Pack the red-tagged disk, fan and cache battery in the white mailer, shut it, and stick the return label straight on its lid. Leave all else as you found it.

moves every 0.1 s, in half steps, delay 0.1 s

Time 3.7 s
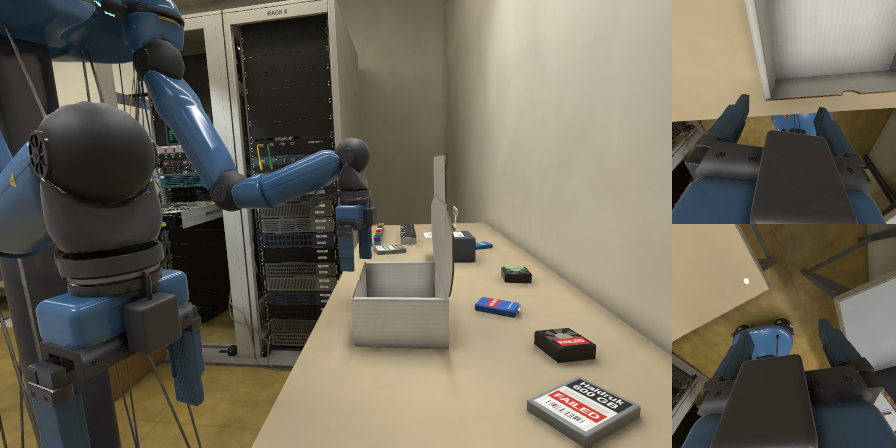C509 R456554319500600500458500409094e390507363 L508554446500600500458500409094e435511474

hold
R492496509500498497500 L489496504498502496500
R479492521498496493500 L471490509494504492500
R461488538495494488500 L443484516491508486500
R444482555493492481500 L421476523487512478500
R433476564493490478500 L408470528484514475500
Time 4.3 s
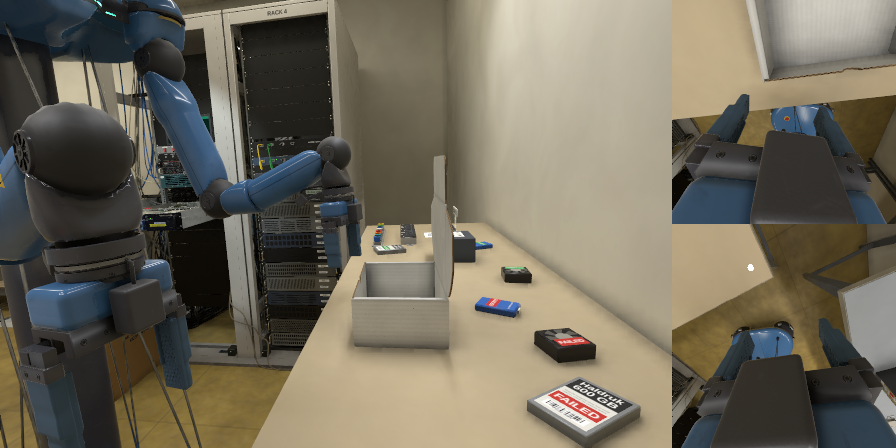C509 R449551327509600497462501408094e378515371 L497551449511599493452499412094e420518480

R429474568493488478500 L404468530484514475500
R431476567493488478500 L405470529484514475500
R433478567493488478500 L408472526486514477500
R435478565492490479500 L423474520489510479500
R435476565493490481500 L441478515492508485500
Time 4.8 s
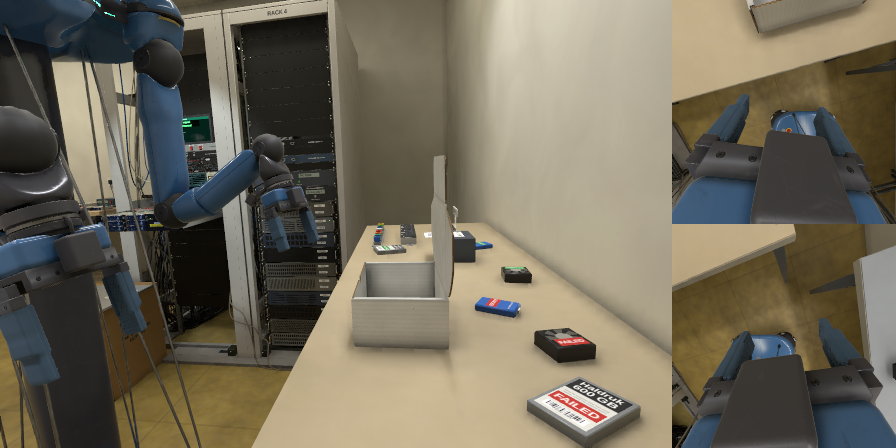C509 R429545345531595491472501404094e350522390 L473542456531592477442500419094e386522492

R444478555495490482500 L465488509494506492500
R460484539496494486500 L486496504
R479492524498496493500
R493498507
hold
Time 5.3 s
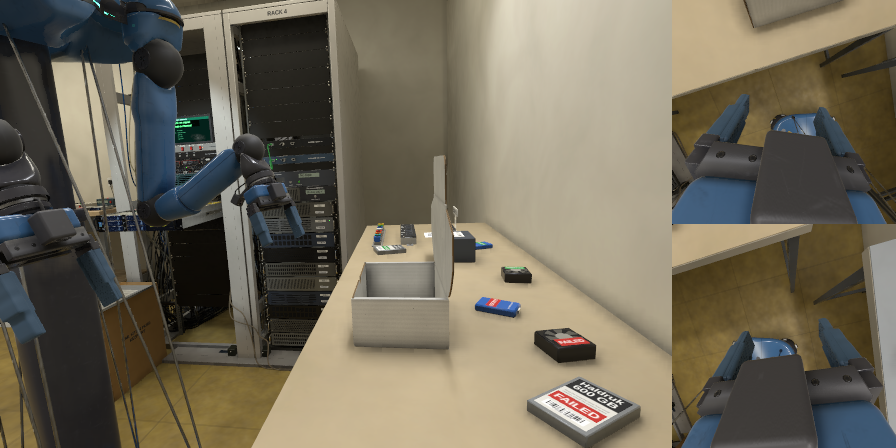C509 R420541355541590490478500403094e335521400 L468541458534591474440500420094e379521494

R501500499
hold
B502501501
B506503504
B512505507
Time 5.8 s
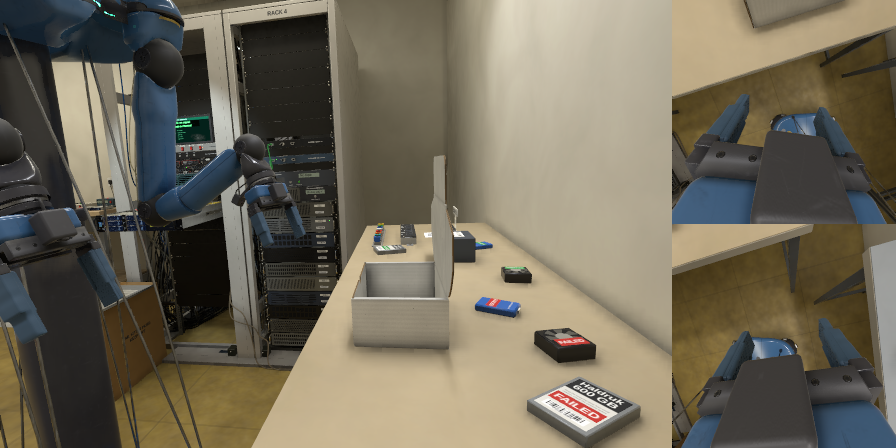C509 R421540355542590491478500402094e337521400 L468540458534591474440500420094e380521494

L506502500 B518508511
B523510514
B528513517
B532515520
B536516522
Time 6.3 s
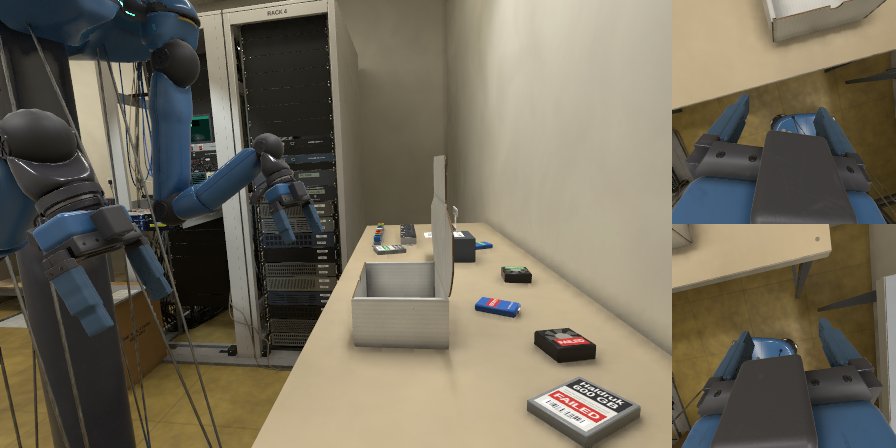C509 R441541359542591493484500401094e354521399 L483540465535591476445500417094e392521495

B538517523
B539518524
B540519525
B541518525
B540518525
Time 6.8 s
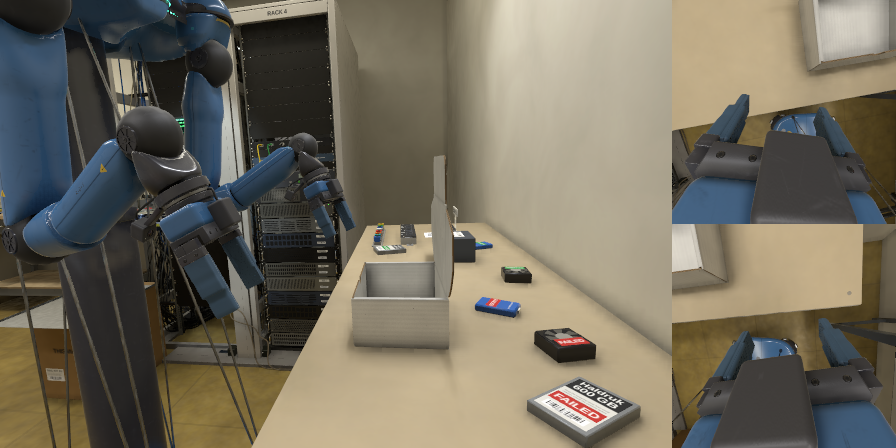C509 R474541368542591497493500400094e383521400 L505541477537591480453500412094e412521499

B538518524
B536517523
B533515520
B529513518
B524510515
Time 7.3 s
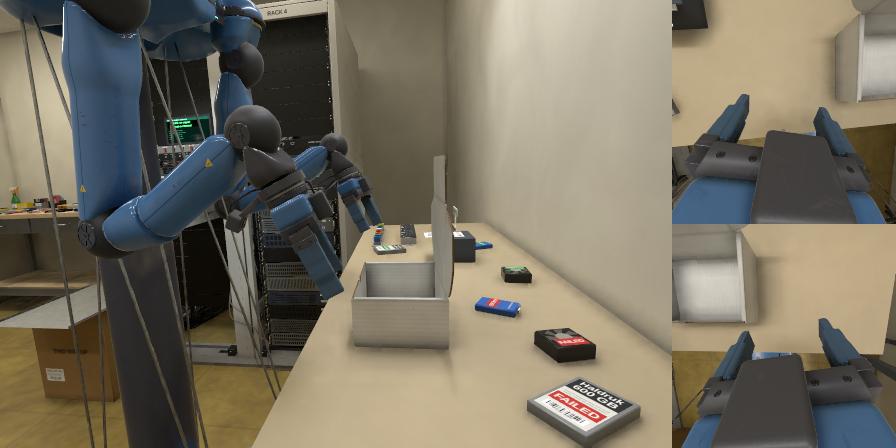C509 R501541379542591501501500400094e408521403 L524541490538591483460500408094e428521504

B519508512
B513506508
B507504505
hold
hold
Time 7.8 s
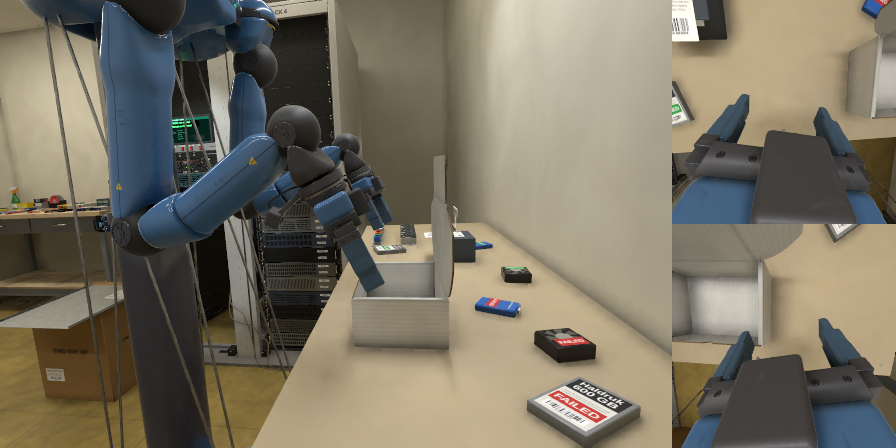C509 R510541383542591502504500400094e416521404 L529541495539591484463500407094e434521506

hold
hold
hold
hold
hold
